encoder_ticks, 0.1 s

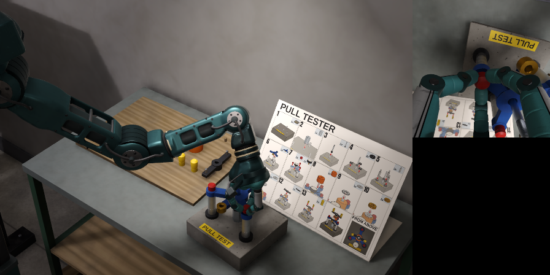R joints 47 45 67 -37 -94 -123, 400 -445 172, -2 1 -100, 40 92 0, 13, tips 0 -13 151, 13 8 151, -15 8 151. Torso joints 798. Base. Camera -565 -1063 1271, 63 49 -61, 61 -80 -1
2585,2560,2811,1629,981,651,13,0,-13,151,13,8,151,-15,8,151,798,0,0,2048

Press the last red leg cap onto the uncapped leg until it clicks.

2585,2559,2798,1630,991,658,28,0,14,134,-25,-10,118,24,-11,117,798,0,0,2048
